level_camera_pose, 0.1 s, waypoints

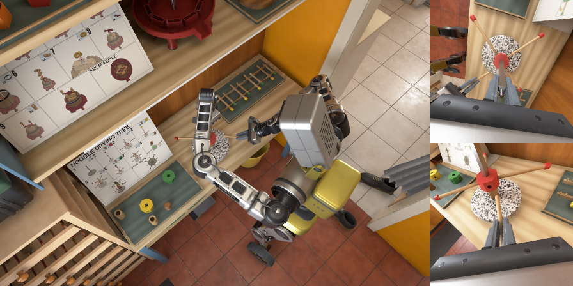R 94 1372 708, -77 64 6, 8 0 100, 9. L -53 1211 703, 0 100 0, -67 0 74, 14. Base. Camera 1471, -2 90 44, 100 2 0
R524843427423564506508500600009 L487803426500600500433500574014 B500500500

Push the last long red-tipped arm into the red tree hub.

R516843423423564504506501600000 L486804425501600500433501574000
